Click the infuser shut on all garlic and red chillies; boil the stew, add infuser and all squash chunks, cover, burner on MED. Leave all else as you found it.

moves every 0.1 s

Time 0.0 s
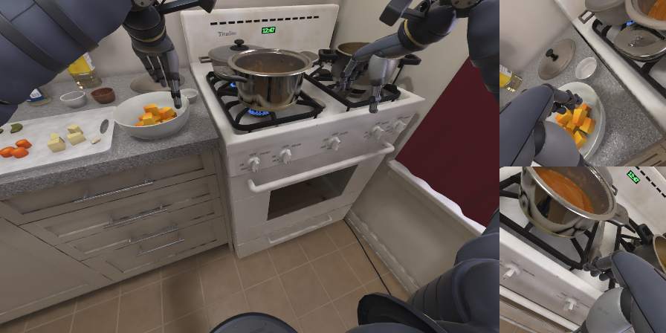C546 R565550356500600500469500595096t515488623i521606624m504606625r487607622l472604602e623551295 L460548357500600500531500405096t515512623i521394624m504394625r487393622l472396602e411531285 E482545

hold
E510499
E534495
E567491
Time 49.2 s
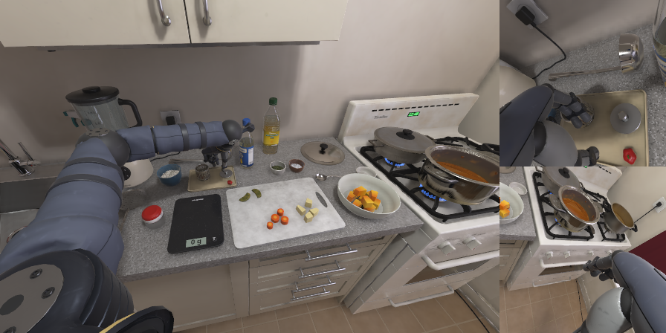C538 R642552260500600500553500585096t515488623i521606624m504606625r487607622l472604602e633554177 L475617397500600500571500430033t515477625i523429625m506429625r490459566l479460559e426557335 E532538

L520518490500486500500
L511514495500492500500
L503505499500497500500
hold
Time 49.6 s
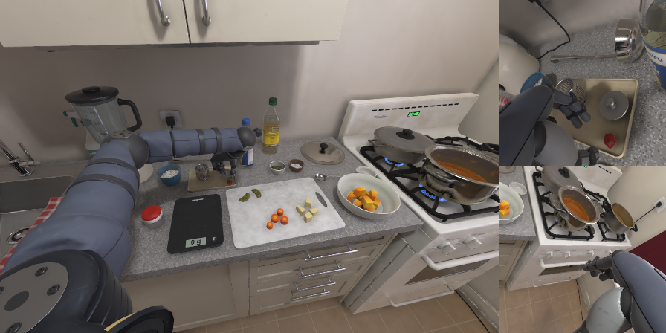C539 R642553260500600500553500585096t515488623i521606624m504606625r487607622l472604602e633554177 L481622395500600500580500440033t515477625i523429625m506429625r490459566l479461560e433560338 E532538

hold
hold
hold
L500501500500508500500t500499500i500501500m500501500
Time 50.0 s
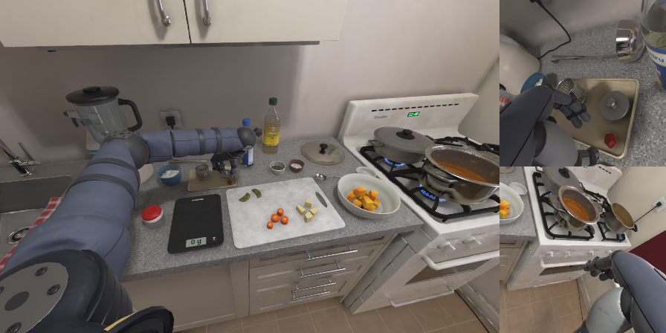C538 R642553260500600500553500585096t515488623i521606624m504606625r487607622l472604602e633554177 L481622395500600500580501440033t515477625i523429625m506429625r490459566l479461560e433560338 E532538

L500502500500516500500
L499502500500519500500
L499501500500519500500
L500502500500518500500
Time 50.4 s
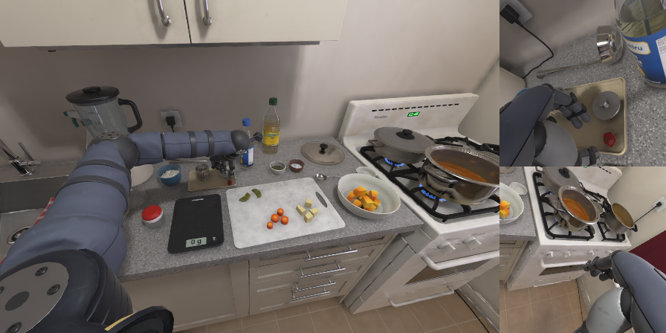C538 R642552260500600500553500585096t515488623i521606624m504606625r487607622l472604602e633554177 L481623395500600500562501421031t515476625i523430625m506430625r490459566l479461560e427560336 E532538

L500502500500518500500
L500502500500519500500
L500502500500519500500e487496494
L499502500500518500500
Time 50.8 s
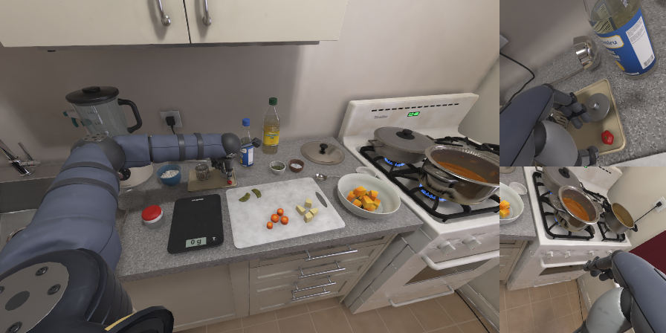C538 R642552260500600500553500585096t515488623i521606624m504606625r487607622l472604602e633554177 L481624395499600500537501407031t515476625i523430625m506430625r490459566l479461560e421559333 E532538

L499501500500518499500
L500502500499519499500
L500502500500519500500
L500502500500518500500
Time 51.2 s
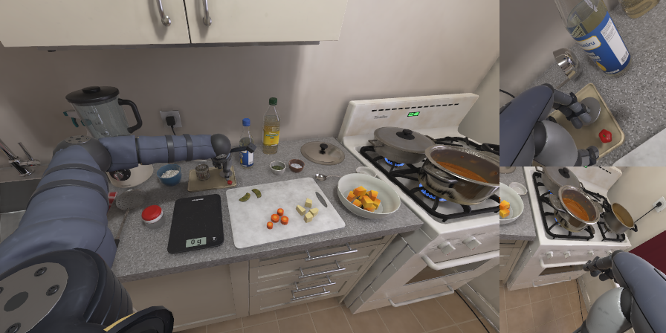C538 R642552260500600500553500585096t515488623i521606624m504606625r487607622l472604602e633554177 L481625395499600500510500400031t515476625i523430625m506430625r490459566l479461560e415559330 E532538

L500502500500518500500
L499501501500518500500
L499501501500518499500
L499502501500518499500
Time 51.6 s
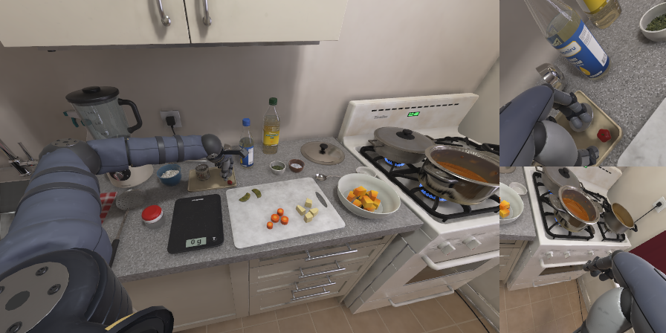C538 R642552260500600500553500585096t515488623i521606624m504606625r487607622l472604602e633554177 L480625395499600500482500402031t515476625i523430625m506430625r490459566l479461560e410559327 E532538

L500502500500519500500
L500502500500519500500
L500502500500518500500
L500502500500518500500
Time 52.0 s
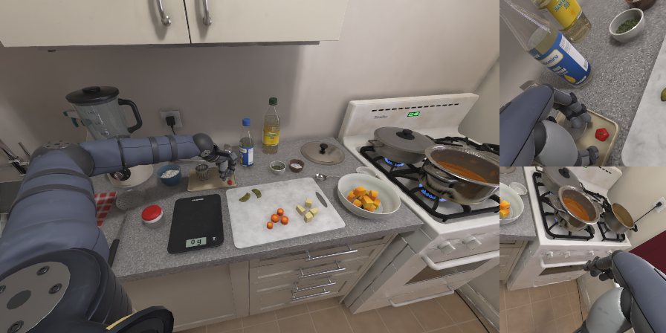C538 R642552260500600500553500585096t515488623i521606624m504606625r487607622l472604602e633554177 L480626395499600500455500411031t515476625i523430625m506430625r490459566l479461560e408559325 E532538

L500502500500519500500
L499501500500519499500e499497500
L499501500500518499500
L499502501500518500500
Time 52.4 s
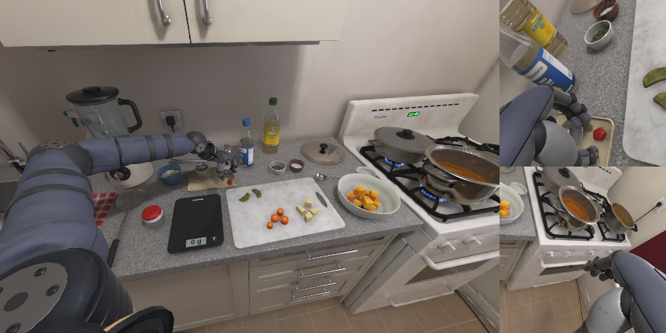C538 R642552260500600500553500585096t515488623i521606624m504606625r487607622l472604602e633554177 L480627396500600500432500427031t515476625i523430625m506430625r490459566l479461560e408559325 E532538

L500503500500519501500
L500502500500519500500
L500502500500519500500
L500501500500519500500
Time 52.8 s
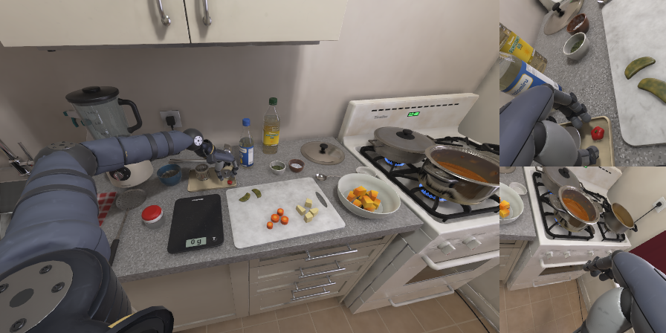C538 R642552260500600500553500585096t515488623i521606624m504606625r487607622l472604602e633554177 L480628396500600500414500449031t515476625i523430625m506430625r490459566l479461560e410560326 E532538

L500502500500519500500
L500503500500518500500
L500504500500517500500
L500508500500510500500
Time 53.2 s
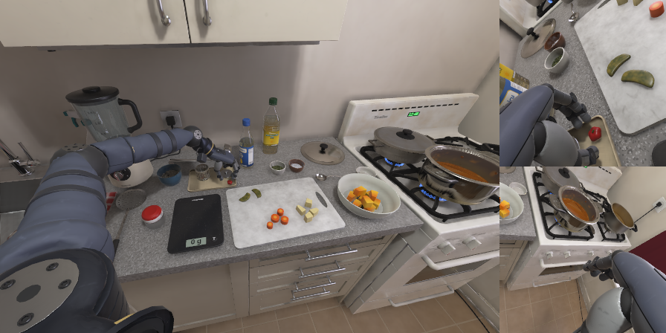C538 R642552260500600500553500585096t515488623i521606624m504606625r487607622l472604602e633554177 L480629396500600500403500474031t515476625i523430625m506430625r490459566l479461560e414563329 E532538

L500514500
L499516500
L500515500
L500510500500500500500
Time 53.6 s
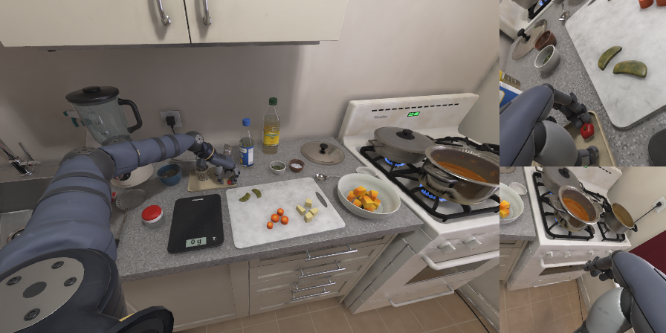C538 R642552260500600500553500585096t515488623i521606624m504606625r487607622l472604602e633554177 L480635396500600500403500476031t515476625i523430625m506430625r490459566l479461560e415566329 E532538

hold
hold
Lt500495500i500503500m500504500
Li500504500m500505500
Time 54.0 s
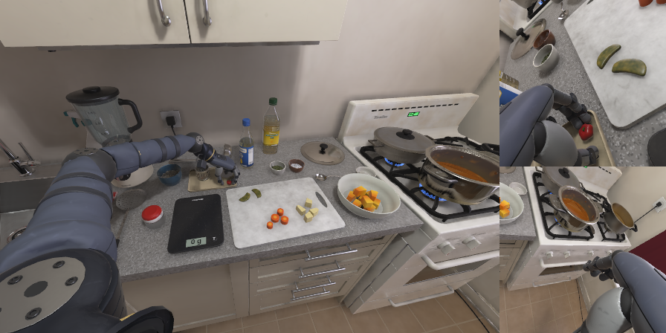C538 R642552260500600500553500585096t515488623i521606624m504606625r487607622l472604602e633554177 L480636396500600500403500477028t515475625i523432625m506433625r490459566l479461560e416566330 E532538

Lt500494500i500504500m500505500
Lt500494499i500504500m500505500
Lt500494499i500504500m500505500
Lt500495500i500504500m500505500
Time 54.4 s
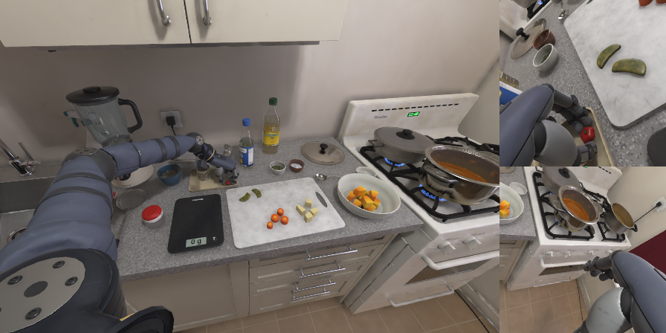C538 R642552260500600500553500585096t515488623i521606624m504606625r487607622l472604602e633554177 L480636396500600500403500477018t515470624i523436625m506439625r490459566l479461560e416566330 E532538

Lt500501500i500504500m500505500
Lt500498499i500501500m500501499
Lt501493497i500501499m500502498r500500499l500499498
Lt501487497i499503499m500503498r500500497l501500497
